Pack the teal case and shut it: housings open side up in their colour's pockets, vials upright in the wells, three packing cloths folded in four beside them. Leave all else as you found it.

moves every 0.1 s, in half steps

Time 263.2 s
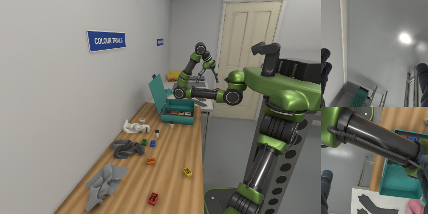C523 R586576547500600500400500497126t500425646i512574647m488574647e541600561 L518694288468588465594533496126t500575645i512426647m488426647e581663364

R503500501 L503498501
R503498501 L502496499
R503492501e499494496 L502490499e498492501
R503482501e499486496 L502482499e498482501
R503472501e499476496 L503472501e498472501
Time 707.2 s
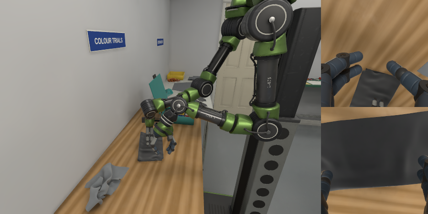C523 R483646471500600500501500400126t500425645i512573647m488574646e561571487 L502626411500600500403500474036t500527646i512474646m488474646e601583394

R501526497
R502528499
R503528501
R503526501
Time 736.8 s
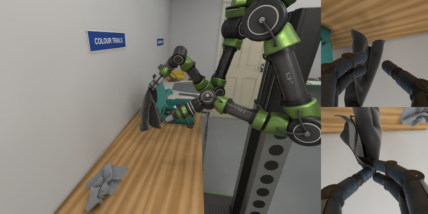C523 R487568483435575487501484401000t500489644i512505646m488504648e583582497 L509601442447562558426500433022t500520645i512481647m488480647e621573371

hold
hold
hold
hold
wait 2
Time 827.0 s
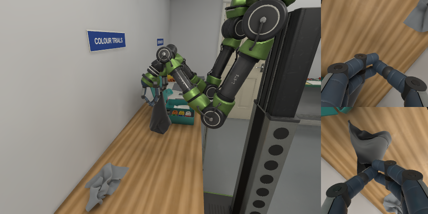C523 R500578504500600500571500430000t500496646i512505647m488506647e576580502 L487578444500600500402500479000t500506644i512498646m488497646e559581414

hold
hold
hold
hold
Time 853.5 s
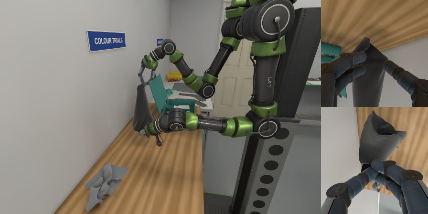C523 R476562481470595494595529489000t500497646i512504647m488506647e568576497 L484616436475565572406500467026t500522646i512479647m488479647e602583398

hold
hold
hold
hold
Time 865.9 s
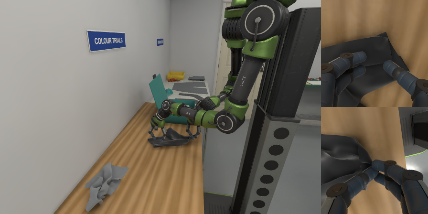C523 R551649478500600499592500462000t500496646i512505646m488505647e631580528 L495649473500600500402500522026t500522645i512479647m488479647e573584409

hold
L499498498
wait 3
L501502497
L501508497
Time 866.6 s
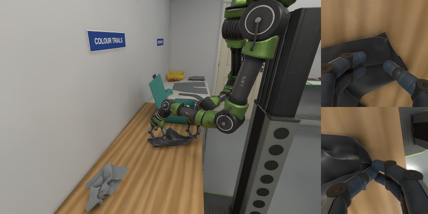C523 R551649478500600499592500462000t500496646i512505646m488505647e631580528 L495649473500600500402500522026t500522645i512479647m488479647e573584409

L501514497
L501518497
L501520497
L501522497
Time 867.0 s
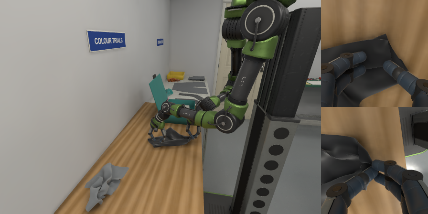C523 R551649478500600499592500462000t500496646i512505646m488505647e631580528 L495652473500600500402500522026t500522645i512479647m488479647e573584409

L502522499
L502520499
L502516499
L501514497
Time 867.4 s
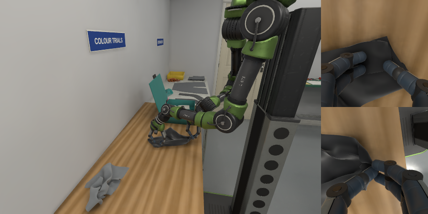C523 R551649478500600499592500462000t500496646i512505646m488505647e631580528 L494656473500600500402500522026t500522645i512479646m488479647e572584410

hold
hold
hold
hold
Lt500496501i500505500m500506500
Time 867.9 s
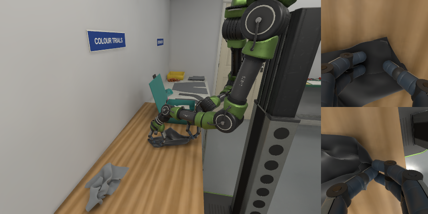C523 R551649478500600499592500462000t500496646i512505646m488505647e631580528 L494657473500600501402499522026t500522645i512479646m488479647e572584410

hold
hold
Lt500495500i500505500m500506500
Lt500494500i500505500m500506500
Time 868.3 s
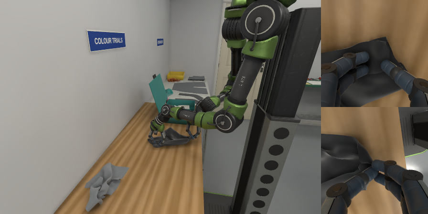C523 R551649478500600499592500462000t500496646i512505646m488505647e631580528 L494656473499600501402499522017t500518646i512484647m488485647e572584410

Li500505500m500506500
Lt500495500i500505500m500506499
Lt500495500i500505500m500507499
Lt500495500i500505500m500507499
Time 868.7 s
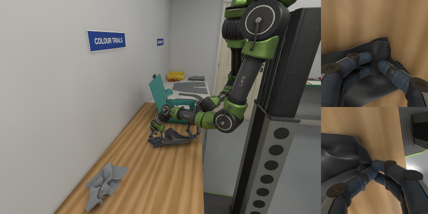C523 R551649478500600499592500462000t500496646i512505646m488505647e631580528 L494656473499600501402499522007t500513646i512488647m488490647e572584410

Lt500499500i500506500
Li500506499m500507499
Li500507499m500507499
Li500507499m500507499
Lm500502499
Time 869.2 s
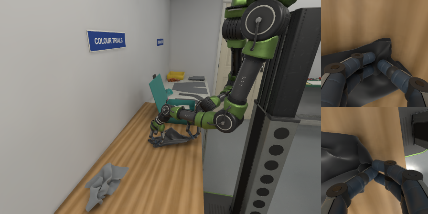C523 R551649478500600499592500462000t500496646i512505646m488505647e631580528 L494656473500600501402499522004t500513646i512492647m488493648e572584410

Li500507499
Lt500494498i500505498m500507497
Lt500486494i500511495m500513495
Lt500479489i500516491m500519491
Lt500480489i500516491m500519490
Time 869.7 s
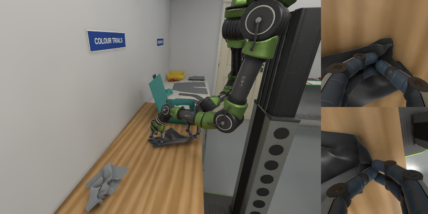C523 R551649478500600499592500462000t500496646i512505646m488505647e631580528 L495656473500600501402500522000t500509644i512497646m488495647e572584410

hold
Lt500487493m500516492
hold
hold
Li500511494
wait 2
L501496497
L503488497498498501500
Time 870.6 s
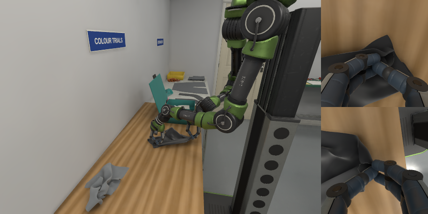C523 R551649478500600499592500462000t500496646i512505646m488505647e631580528 L495656473500600500402500522000t500505642i512500644m488499646e572584410

L503476495498496501500m500515492
L505466494500492500500
L505460494500492500500i500511494
L506458494500492500500
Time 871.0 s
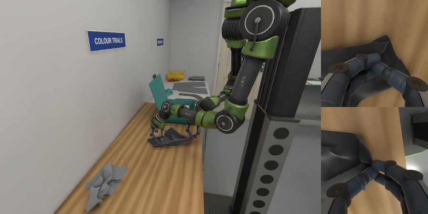C523 R551649478500600499592500462000t500496646i512505646m488505647e631580528 L495651472500600500402500518000t500504642i512500644m488501645e573584409

L505462496498494501500
L503472497
L501484497m500511493
L501492497500498500500t500490495i500509495m500510494
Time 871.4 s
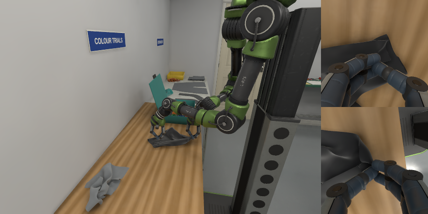C523 R551649478500600499592500462000t500496646i512505646m488505647e631580528 L495647472500600499401500516000t500504642i512500644m488501645e574584408

Lt500496498i500504498m500504497
Lt500503501i500499500m500499500
Lt500505502i500497501m500497501
hold
Lt500505502i500496501m500497501
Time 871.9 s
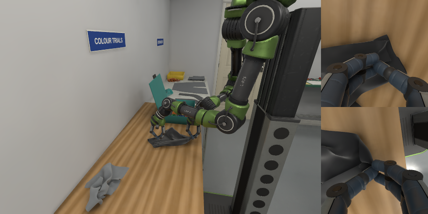C523 R551649478500600499592500462000t500496646i512505646m488505647e631580528 L495646472500600499401500515000t500508643i512498645m488498646e574584408

L502500499t500510502i500489502m500489501
L502502499499502498500t500516502i500480501m500480501
L503506501t500516502i500479501m500478501
L503508501501502497500t500511501i500485500m500484500
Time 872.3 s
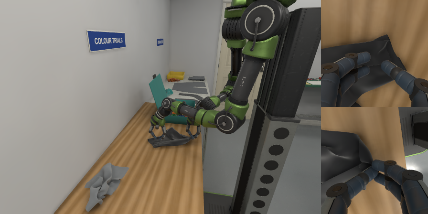C523 R551649478500600499592500462000t500496646i512505646m488505647e631580528 L495647472501600499401501516022t500522645i512482647m488482647e574584409

L503508501501502497500m500492500
L502506499501504497500
L502506499
L502506499499504498500
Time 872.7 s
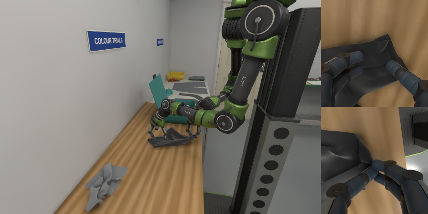C523 R551649478500600499592500462000t500496646i512505646m488505647e631580528 L496649472502600500402502517035t500527646i512474647m488475647e573584409

L503506501499502498500
hold
hold
hold
hold
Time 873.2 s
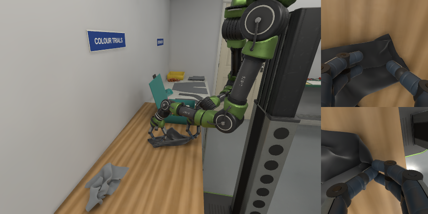C523 R551649478500600499592500462000t500496646i512505646m488505647e631580528 L496649472503600499402503518035t500527646i512474647m488475647e573584409

hold
R499500498 L502504499
R496500499 L502508499
R491500499 L502512499
R487498500 L502516499
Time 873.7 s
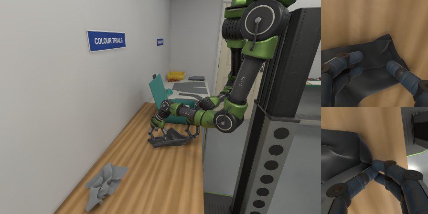C523 R550650478500600499592500462000t500496646i512505646m488505647e631580528 L496651472503600499402503518035t500527646i512474647m488475647e573584409

R485498500 L502518499
R484498501 L503520501
R484500501 L503520501
R483500499 L503520501
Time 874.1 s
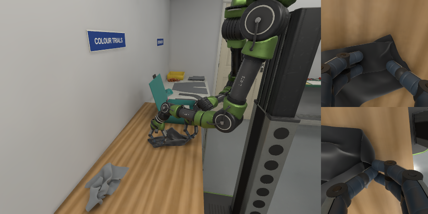C523 R547650478500600499592500462000t500496646i512505646m488505647e630580525 L496654473503600499402503518035t500527646i512474647m488475647e572584410

R485498500 L502516499
R490498501 L502512499
L502508499
R499500498
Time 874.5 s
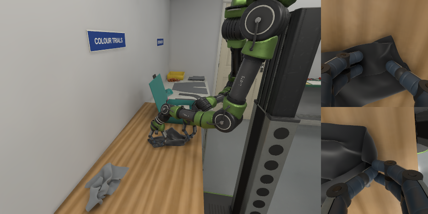C523 R545649479500600499592500462000t500496646i512505646m488505647e629581524 L496656473503600499402503518035t500526645i512474647m488475647e572584410

L504504499
hold
hold
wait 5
Lt500492500i500509500m500509500
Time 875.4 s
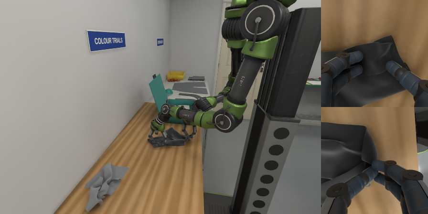C523 R545649479500600499592500462000t500496646i512505646m488505647e629581524 L496656473502600500402502518035t500526645i512474647m488475647e572584410

Lt500499500i500502500m500502500
Lt500495499i500504499m500505499
Lt500492498i500506498m500506498
hold
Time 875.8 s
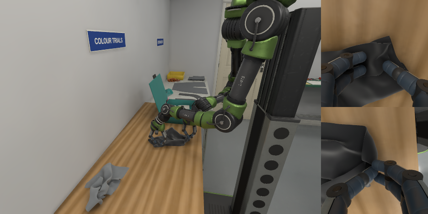C523 R545650479500600499592500462000t500496646i512505646m488505647e629581524 L496656473502600500402502518024t500521644i512479646m488480646e572584410

hold
Lt500496499i500503499m500503499
Li500503500m500503500
Lt500498500
Lt500498500i500502500
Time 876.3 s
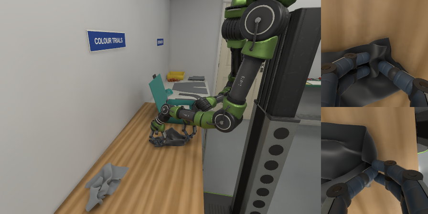C523 R545649479500600499592500462000t500496646i512505646m488505647e629581524 L496657473503600499402503518010t500513643i512486645m488486645e572584410

Lt500498500i500502500m500502500
Lt500498500i500502500m500502500
Lt500498500i500502500m500502500
Lt500498500i500502500m500502500
Lt500498500i500503500m500503500
hold
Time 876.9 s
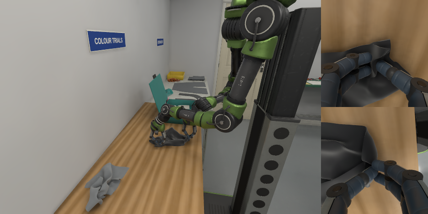C523 R545650479500600499592500462000t500496646i512505646m488505647e629581524 L496657473503600499402503518005t500511643i512489645m488489645e572584410

hold
Lt500500501i500501500
Lt500501501m500499500
Lt500498499i500502499m500502499
Lt500491496i500508497m500508497
Lt500484492i500513494m500513494
Li500512495
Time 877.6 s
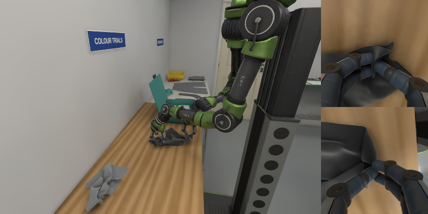C523 R545650479500600499592500462000t500496646i512505646m488505647e629581524 L496657473503600499402503518000t500508642i512491644m488492644e572584410

Lm500512495
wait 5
L501492497
L503480495500498500500
L502466493501496502500
L502456493501496504500
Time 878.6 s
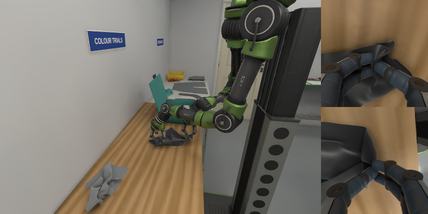C523 R545650479500600499592500462000t500496646i512505646m488505647e629581524 L496655473503600499402503518000t500508642i512491644m488492644e572584410

L502450493501494504500
L502448493
L502454493501494502500
L502466493501496502500
